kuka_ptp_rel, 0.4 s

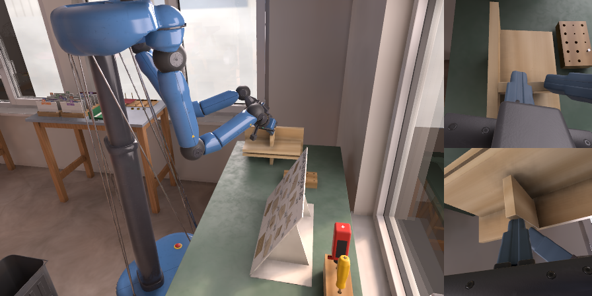R joints -6 1 108 19 -67 -24, 569 -97 987, 62 37 -69, -50 87 1, 0. L joints -21 17 91 18 -68 -31, 604 -56 990, 47 -49 -73, -76 -64 -6, 0. Torso joints 765. Base. Camera -248 -1307 1648, 37 81 -46, 90 -44 -6

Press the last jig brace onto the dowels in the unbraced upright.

R: PTP_REL {A1 -0.15, A2 0.02, A3 -1.67, A4 0.13, A5 1.51, A6 -0.40}
R: GRIP(1.2)
L: PTP_REL {A1 0.08, A2 0.17, A3 -2.28, A4 0.35, A5 1.88, A6 -0.76}
